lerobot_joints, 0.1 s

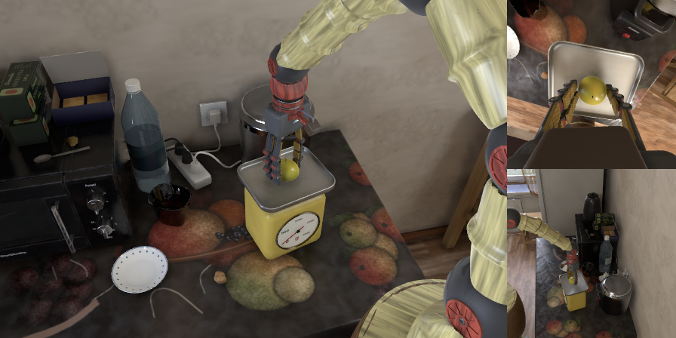R joints 31 9 38 90 0 43 -13, 495 -277 250, -1 0 -100, -31 -95 0, 60. Torso joints 281. Camera 125 420 976, 40 -61 -68, -84 -54 -1
{"j1.pos": 30.9, "j2.pos": 8.8, "j3.pos": 38.5, "j4.pos": 89.8, "j5.pos": 0.1, "j6.pos": 43.2, "j7.pos": -12.8, "grip.pos": 45, "t1.pos": 281.2}

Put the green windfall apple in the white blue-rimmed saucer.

{"j1.pos": 30.8, "j2.pos": 8.8, "j3.pos": 38.7, "j4.pos": 89.9, "j5.pos": 0.1, "j6.pos": 42.7, "j7.pos": -12.7, "grip.pos": 35, "t1.pos": 281.3}
